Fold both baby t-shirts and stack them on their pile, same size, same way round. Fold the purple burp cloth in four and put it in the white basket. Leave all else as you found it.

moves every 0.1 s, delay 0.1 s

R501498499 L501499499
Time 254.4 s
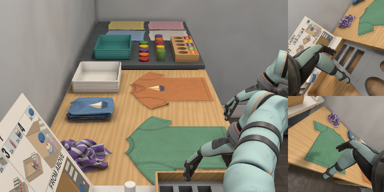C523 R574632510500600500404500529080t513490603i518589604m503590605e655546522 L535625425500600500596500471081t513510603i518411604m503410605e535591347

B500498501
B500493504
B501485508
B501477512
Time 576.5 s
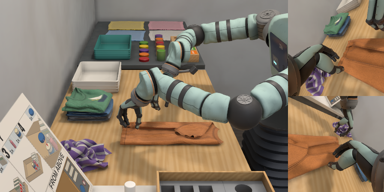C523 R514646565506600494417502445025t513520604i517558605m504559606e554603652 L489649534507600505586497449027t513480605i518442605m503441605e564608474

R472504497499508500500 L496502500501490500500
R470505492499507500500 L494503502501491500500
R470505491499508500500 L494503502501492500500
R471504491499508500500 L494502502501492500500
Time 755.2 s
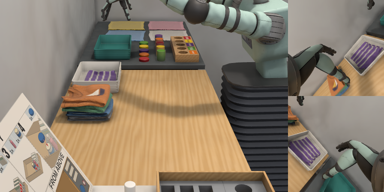C523 R474585701501600500401501489080t512489603i518589604m503589606e555563748 L473585646501600500599499487081t513511603i518412605m503410605e552566598

B443500500
B442500500
B446500499
B455500499
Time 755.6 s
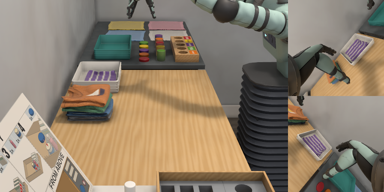C523 R501582701500600500401500489080t512489603i518589604m503589606e579562747 L501582646500600500599500487081t513511603i518412605m503410605e576566598

B467500500
B481500500
hold
hold
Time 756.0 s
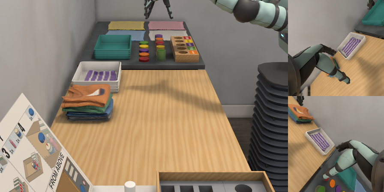C523 R516583701500600500401500489080t512489603i518589604m503589606e594563746 L516583646500600500599500487081t513511603i518412605m503410605e591567599

hold
hold
hold
hold
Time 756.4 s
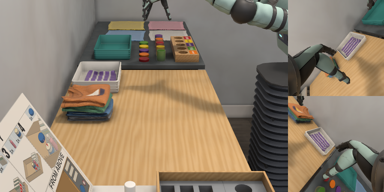C523 R514584701501600500401501489080t512489603i518589604m503589606e594563747 L513584646501600500599499487081t513511603i518412605m503410605e591567598

hold
R500500500
hold
hold
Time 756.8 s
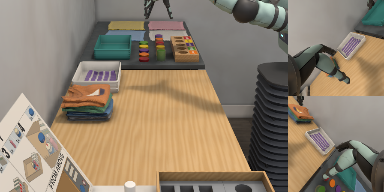C523 R515583701500600500401500489080t512489603i518589604m503589606e594563747 L515583646500600500599500487081t513511603i518412605m503410605e591566598

hold
hold
hold
hold
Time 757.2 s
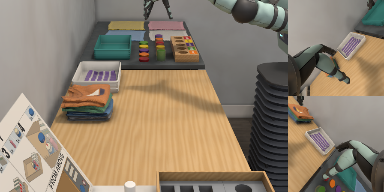C523 R515583701500600500401500489080t512489603i518589604m503589606e595563747 L515583646500600500599500487081t513511603i518412605m503410605e591566598

hold
hold
hold
hold
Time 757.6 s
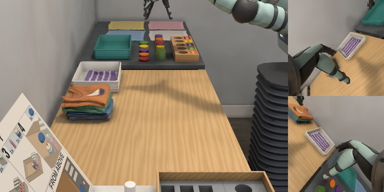C523 R515583701500600500401500489080t512489603i518589604m503589606e594563747 L515583646500600500599500487081t513511603i518412605m503410605e591566598

hold
hold
hold
hold
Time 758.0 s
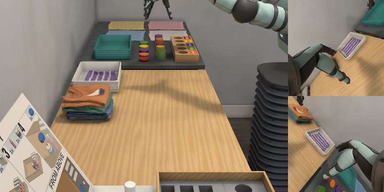C523 R515583701500600500401500489080t512489603i518589604m503589606e594563747 L515583646500600500599500487081t513511603i518412605m503410605e591566598

hold
hold
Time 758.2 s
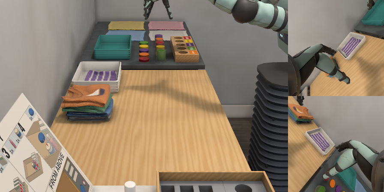C523 R515583701500600500401500489080t512489603i518589604m503589606e594563747 L515583646500600500599500487081t513511603i518412605m503410605e591566598

hold
hold
hold
hold
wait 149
done
